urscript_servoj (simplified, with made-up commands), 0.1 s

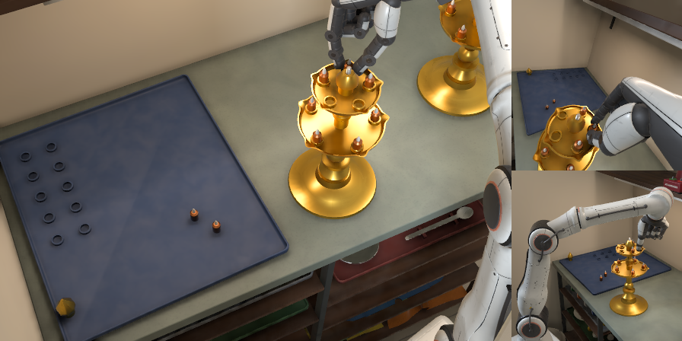R joints 35 7 75 5 113 -92, 533 -119 306, -10 27 -96, 87 50 5, 2, tips 20 49 176, 23 81 178, 9 64 89, -15 61 79, -31 59 72. Torso joints 283. Base. Camera -40 506 1182, 46 -34 -82, -60 -80 -1
servoj([0.6074, 0.1136, 1.3004, 0.0953, 1.9788, -1.6067])
rq_move(251)
set_thumb([0.020, 0.049, 0.176])
set_index([0.023, 0.081, 0.178])
set_middle([0.009, 0.064, 0.089])
set_ring([-0.015, 0.061, 0.079])
set_little([-0.031, 0.059, 0.072])
set_torso([0.283])
set_base([0.000, 0.000, 0.0000])

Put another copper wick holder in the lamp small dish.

rq_move(250)
set_thumb([0.020, 0.048, 0.176])
set_index([0.023, 0.082, 0.178])
set_little([-0.030, 0.059, 0.072])
set_base([0.000, 0.000, 0.0004])
